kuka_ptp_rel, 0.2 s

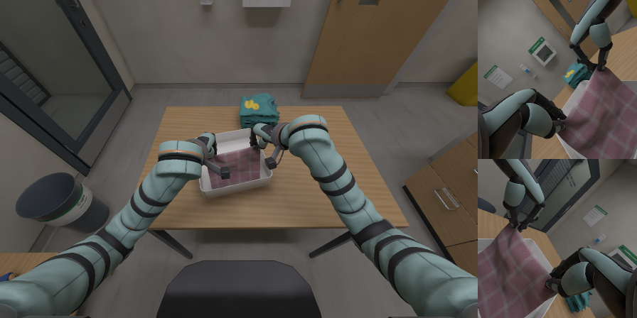R joints 35 20 -23 121 57 -100 48, 475 -49 993, 19 16 -97, 81 53 25, 0, tips 16 33 104, 18 46 107, 5 44 104. L joints 32 17 -31 131 43 -126 85, 442 77 993, 24 -5 -97, -97 7 -25, 0, tips 10 -35 103, 18 -44 106, 2 -47 104. Torso joints 281. Base. Head 0 48. Camera 116 0 1401, 60 0 -80, 0 -100 0

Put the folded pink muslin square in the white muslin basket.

R: PTP_REL {A1 0.99, A2 -0.24, A3 -0.24, A4 -2.19, A5 -0.14, A6 0.67, A7 -0.79}
L: PTP_REL {A1 0.53, A2 0.56, A3 0.57, A4 -1.68, A5 0.37, A6 1.67, A7 -0.83}
